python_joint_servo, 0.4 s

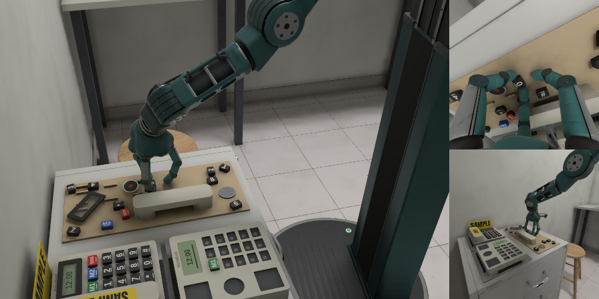R joints -20 30 36 -45 -56 -93, 531 92 23, 0 0 -100, -70 71 0, 34, tips 0 -25 152, 22 12 153, -22 12 153. Torso joints 756. Base. Camera 411 914 696, -4 -81 -58, -100 5 0
arm.servo_j([-0.341, 0.524, 0.626, -0.781, -0.974, -1.616])
arm.gripper.move(0.034)
arm.move_thumb(0.000, -0.025, 0.152)
arm.move_index(0.022, 0.012, 0.153)
arm.move_middle(-0.022, 0.012, 0.153)
torso.move(0.756)
base.move(0.000, 0.000, 0.000)

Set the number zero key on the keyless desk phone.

arm.servo_j([-0.340, 0.523, 0.628, -0.780, -0.975, -1.617])
arm.gripper.move(0.022)
arm.move_thumb(0.000, -0.020, 0.152)
arm.move_index(0.017, 0.009, 0.153)
arm.move_middle(-0.017, 0.009, 0.153)
